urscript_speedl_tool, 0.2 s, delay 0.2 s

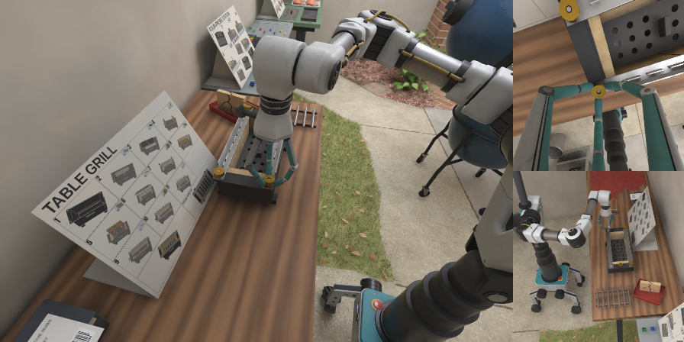R 44 467 446, 1 100 -1, 87 0 50, 25, tips 0 -18 200, 17 10 200, -16 9 199. Base. Camera 1462, 2 70 71, 100 -3 0

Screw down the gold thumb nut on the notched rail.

speedl(in_tool([0.001, -0.002, -0.001, 0.01, -0.01, 1.95]), a=5)
rq_move(246)
set_thumb([0.000, 0.076, -0.026])
set_index([-0.092, -0.052, -0.036])
set_middle([0.081, -0.049, -0.031])
set_base([0.000, 0.000, 0.00])
